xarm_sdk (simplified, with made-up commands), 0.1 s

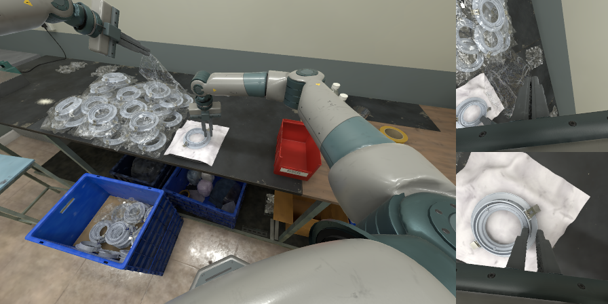R 700 -151 955, 5 -1 -100, -27 -96 0, 16. L 866 11 1283, 51 -60 -61, 40 -47 79, 2. Camera 130 -28 1504, 60 -24 -77, -37 -93 0
right.set_servo_cartesian([700.5, -150.8, 955.2, -179.8, -2.9, -15.9])
right.set_gripper_position(108)
left.set_servo_cartesian([865.7, 11.2, 1283.3, 127.8, 0.0, 40.1])
left.set_gripper_position(10)

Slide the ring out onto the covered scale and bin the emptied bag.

right.set_servo_cartesian([699.9, -150.2, 983.0, -179.8, -2.9, -15.9])
left.set_servo_cartesian([865.5, 11.2, 1283.5, 127.8, 0.0, 40.2])
left.set_gripper_position(0)
